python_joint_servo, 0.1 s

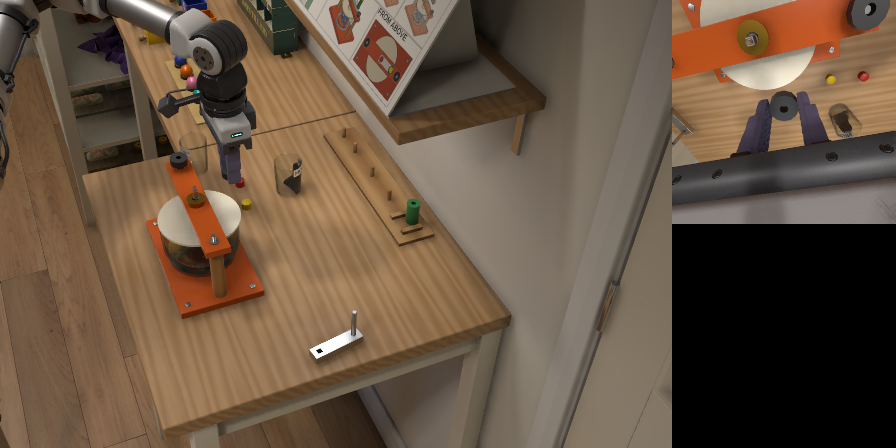R joints -67 109 84 124 72 85 -57, 630 18 168, 1 0 -100, 0 100 0, 29. Torso joints 664. Base. Camera 344 -1037 1028, 30 68 -67, 92 -40 2
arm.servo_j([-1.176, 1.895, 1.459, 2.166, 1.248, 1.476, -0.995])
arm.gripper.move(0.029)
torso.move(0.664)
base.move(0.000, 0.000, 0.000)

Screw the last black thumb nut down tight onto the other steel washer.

arm.servo_j([-1.106, 1.905, 1.413, 2.230, 1.213, 1.485, -1.512])
arm.gripper.move(0.000)
